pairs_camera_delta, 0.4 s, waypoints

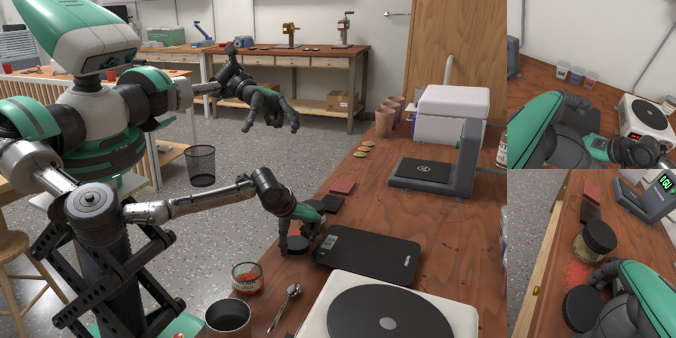R 105 176 956, 5 91 40, 75 -30 59, 74, tips 15 2 125, 23 91 126, 6 92 126, -10 40 66, -22 39 59. L 38 -97 922, -1 85 -53, -100 3 7, 96, tips 15 9 124, 24 -102 125, 6 -102 125, -10 -40 66, -22 -39 60. Camera 564, -5 -92 -40

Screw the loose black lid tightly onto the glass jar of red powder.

R: position x=+1 y=+1 z=+1 grip=+4 thumb thumb_x=+0 thumb_y=-2 thumb_z=-1 index index_x=+0 index_y=+2 index_z=-1 middle middle_x=+0 middle_y=+1 middle_z=+0 ring ring_x=+0 ring_y=+0 ring_z=+1 little little_x=+1 little_y=+0 little_z=+0 | L: position x=+0 y=+0 z=+0 thumb thumb_x=+0 thumb_y=+0 thumb_z=+0 index index_x=+0 index_y=+0 index_z=+1 middle middle_x=+0 middle_y=+0 middle_z=+0 ring ring_x=+0 ring_y=+0 ring_z=+0 little little_x=+1 little_y=+0 little_z=+1
